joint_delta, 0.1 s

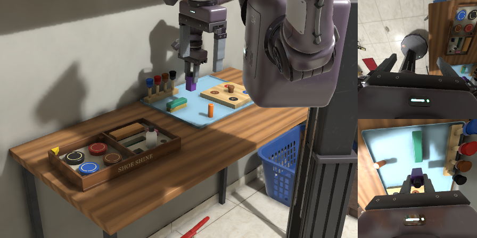R joints 72 116 -92 114 -68 0 45, 237 -533 114, 3 1 -100, 68 -73 2, 30. L joints 163 43 -107 136 -75 61 -146, 271 130 418, 0 0 -100, 52 -85 0, 110. Torso joints 760. Base. Camera 366 1067 734, -5 -89 -44, -100 5 1

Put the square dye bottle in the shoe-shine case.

R511487525563489503581496 L499498499498501499500500 B500500500
